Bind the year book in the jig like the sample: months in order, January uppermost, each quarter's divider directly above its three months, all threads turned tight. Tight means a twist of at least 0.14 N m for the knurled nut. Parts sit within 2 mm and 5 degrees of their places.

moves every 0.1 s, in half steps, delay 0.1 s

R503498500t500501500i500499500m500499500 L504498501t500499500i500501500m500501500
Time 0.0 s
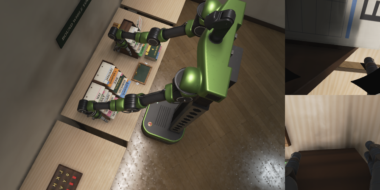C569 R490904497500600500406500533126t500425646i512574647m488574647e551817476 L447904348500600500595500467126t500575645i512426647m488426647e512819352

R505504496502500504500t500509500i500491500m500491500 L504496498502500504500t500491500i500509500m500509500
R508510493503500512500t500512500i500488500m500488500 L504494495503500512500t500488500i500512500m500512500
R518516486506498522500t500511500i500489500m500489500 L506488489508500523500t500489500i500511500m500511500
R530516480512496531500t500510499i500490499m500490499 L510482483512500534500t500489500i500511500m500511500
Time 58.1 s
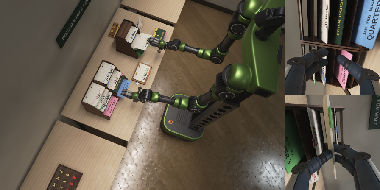C569 R548886513407500536500400500000t500493644i512507646m488507647e674844460 L494885390416542533540591485018t500518645i512483647m488483647e621843360

R516528375502500507500 L407468408500498500500
R499542374502500507500 L420472420
R489552377502500507500 L440476437
R483558380502500507500 L466484462
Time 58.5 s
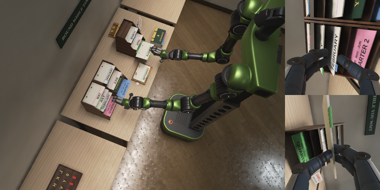C569 R551891493407497536503400499000t500493644i512507646m488507647e683843459 L479880375416542533540591485018t500518645i512483647m488483647e607840358

R480560383502498507500
R481556381
R485550384501500506500
R491536398
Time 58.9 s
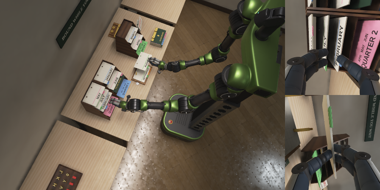C569 R548901473407494536506400497000t500493644i512507646m488507647e677844462 L476878371416542533540591485018t500518645i512483647m488483647e603839357

R495522419
R499510452
hold
hold
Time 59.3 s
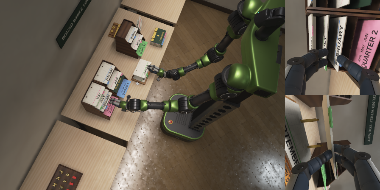C569 R547905460407492536507400497000t500493644i512507646m488507647e669844461 L476878371416542533540591485018t500518645i512483647m488483647e603839357

R503500500500498500500
Rt500519490i500482491m500481490
hold
R502498501
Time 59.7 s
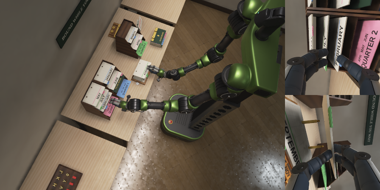C569 R547905459407492536507400497000t500493644i512507646m488507647e669844461 L476878371415542533540591485018t500518645i512483647m488483647e603839357

hold
L502498501
L502498504
hold
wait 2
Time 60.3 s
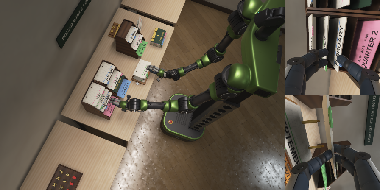C569 R547905459407492535507400497000t500493644i512507646m488507647e669844461 L476878372415542533540591485018t500518645i512483647m488483647e603839357

hold
R503508500500498500500
R504518501500496500500
R504524501
R502522501
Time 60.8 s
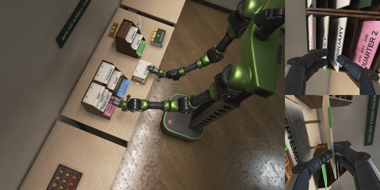C569 R547906459406492535507400497000t500493644i512507646m488507647e669844461 L476878372415542533540591485018t500518645i512483647m488483647e603839357

R503520500
R503520500
R503520500
R502518501
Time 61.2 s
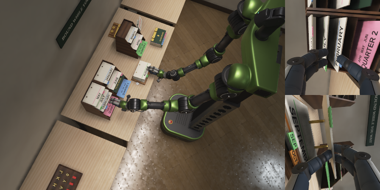C569 R547910459406492534507400497000t500493644i512507646m488507647e666844460 L476878372415542533540591485018t500518645i512483647m488483647e603839357

R502512501
hold
hold
hold
